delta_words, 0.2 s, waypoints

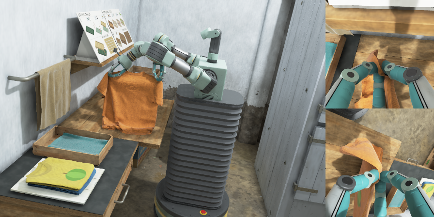R 36 480 1795, 6 93 -36, -28 -33 -90, 0, tips 0 -8 147, 5 6 148, -6 5 147. L -261 479 1784, -70 70 -10, -38 -25 89, 0, tips 0 9 148, 5 -5 148, -5 -5 148. Base. Camera 1593, 4 35 94, 99 -11 0

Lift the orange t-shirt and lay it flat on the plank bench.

R down 30 away 30 tipaway 0 open 38t500528481i469479469m533480469 L down 30 away 30 tipaway 1 ccw 2 tipright 1 open 42t500470479i468521469m534521467 B500500500
